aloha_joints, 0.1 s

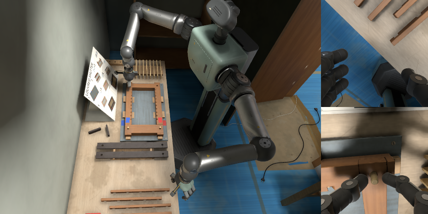R joints 97 49 -120 112 -71 -6 -101, 448 -298 61, -4 -10 -99, -32 -94 11, 18, tips 0 -18 144, 23 94 136, 0 18 146, -23 96 135. L joints 107 76 -116 97 -80 3 -138, 454 505 136, 0 -1 -100, 36 -93 1, 72, tips 0 46 145, 23 -44 147, 0 -44 146, -23 -44 147. Torso joints 768. Base. Camera 778 746 1289, -30 -51 -81, -91 40 9
[1.863, 1.330, -2.023, 1.696, -1.394, 0.053, -2.415, 0.57, 0.000, 0.046, 0.145, 0.023, -0.044, 0.147, 0.000, -0.044, 0.146, -0.023, -0.044, 0.147, 1.692, 0.860, -2.098, 1.947, -1.239, -0.101, -1.756, 0.14, 0.000, -0.018, 0.144, 0.023, 0.094, 0.136, 0.000, 0.018, 0.146, -0.023, 0.096, 0.135, 0.768, 0.000, 0.000, 0.000]

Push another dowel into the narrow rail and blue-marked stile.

[1.863, 1.330, -2.023, 1.695, -1.394, 0.053, -2.415, 0.57, 0.000, 0.047, 0.145, 0.023, -0.045, 0.147, 0.000, -0.044, 0.147, -0.023, -0.045, 0.147, 1.698, 0.861, -2.096, 1.952, -1.246, -0.096, -1.752, 0.20, 0.000, -0.026, 0.146, 0.023, 0.102, 0.130, 0.000, 0.018, 0.146, -0.023, 0.102, 0.130, 0.768, 0.000, 0.000, 0.000]
